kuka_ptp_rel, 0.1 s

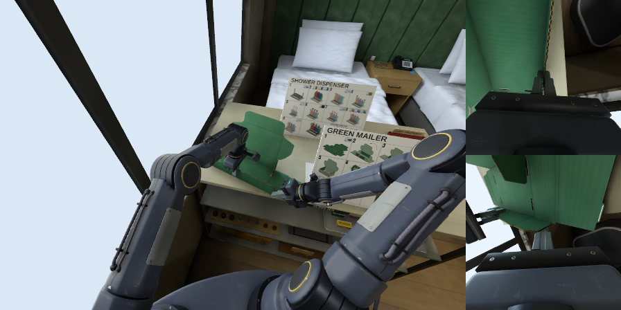R joints 50 36 15 120 62 24 -59, 427 -276 32, 48 52 -71, -48 -51 -71, 0. L joints -31 83 5 38 -23 72 -92, 570 -141 39, -1 1 -100, -73 69 1, 3. Torso joints 533. Base. Head -12 47. Camera 51 -19 727, 67 -14 -73, -21 -98 0

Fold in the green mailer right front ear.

R: PTP_REL {A1 -2.46, A2 0.30, A3 -1.83, A4 -2.36, A5 -2.20, A6 0.68, A7 3.57}
L: GRIP(0.0)
